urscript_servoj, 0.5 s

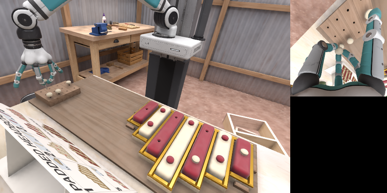R joints 23 57 66 0 57 -113, 684 -265 133, 0 0 -100, 1 100 0, 19, tips 0 -17 146, 101 -33 140, 11 15 146, -10 14 146, -94 -30 143. Torso joints 718. Base. Camera 961 424 474, -73 -41 -54, -54 84 9
servoj([0.4034, 0.9883, 1.1556, 0.0036, 0.9940, -1.9690])
rq_move(224)
set_thumb([0.000, -0.017, 0.146])
set_index([0.101, -0.033, 0.140])
set_middle([0.011, 0.015, 0.146])
set_ring([-0.010, 0.014, 0.146])
set_little([-0.094, -0.030, 0.143])
set_torso([0.718])
set_base([0.000, 0.000, 0.0000])

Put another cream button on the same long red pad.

servoj([0.2547, 0.7758, 1.5137, 0.0037, 0.8513, -1.8225])
rq_move(247)
set_thumb([0.000, -0.008, 0.142])
set_index([0.100, -0.033, 0.140])
set_middle([0.006, 0.007, 0.142])
set_ring([-0.006, 0.008, 0.142])
set_little([-0.090, -0.029, 0.145])
set_base([0.000, 0.000, -0.0001])
